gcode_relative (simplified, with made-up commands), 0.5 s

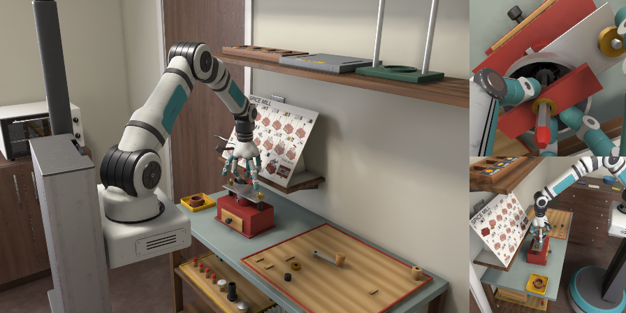R 579 330 194, 1 -1 -100, 98 18 1, 26, tips 0 -24 146, 89 -29 145, 11 16 146, -11 16 146, -91 -30 145. Camera -193 -948 818, 46 82 -34, 87 -49 0

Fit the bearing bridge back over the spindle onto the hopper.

G91 G1 X0.2 Y-0.5 Z0.4 A0.0 B0.0 C0.0 S49.7
M100 (thumb) 0.0 -9.1 1.1
M100 (index) 16.6 -4.7 -10.9
M100 (middle) 7.6 10.6 0.4
M100 (ring) -8.0 10.4 0.8
M100 (little) -18.4 -6.0 -12.5
